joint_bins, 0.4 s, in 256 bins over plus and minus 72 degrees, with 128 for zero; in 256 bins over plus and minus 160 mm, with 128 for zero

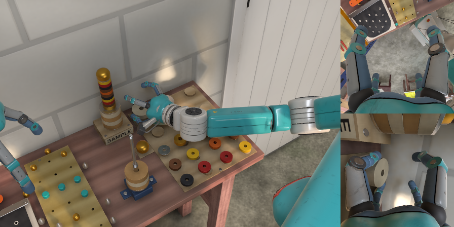R joints 34 22 -42 83 -29 -54 118, 647 -191 44, 95 -10 -29, 13 -72 68, 78, tips 0 -47 124, 44 0 123, 0 44 123, -47 0 123. L joints 118 58 -93 76 -60 98 -50, 507 249 374, 0 0 -100, 0 -100 0, 126, tips 0 73 123, 73 0 123, 0 -73 123, -73 0 123. Torso joints 441. Camera 109 336 819, 42 -52 -74, -79 -61 -2

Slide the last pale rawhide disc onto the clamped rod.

128 128 128 128 128 128 128 93 128 142 127 113 128 125 128 113 125 147 128 125 128 128 128 128 128 128 128 255 128 128 128 128 128 128 128 128 128 128 128 128 128
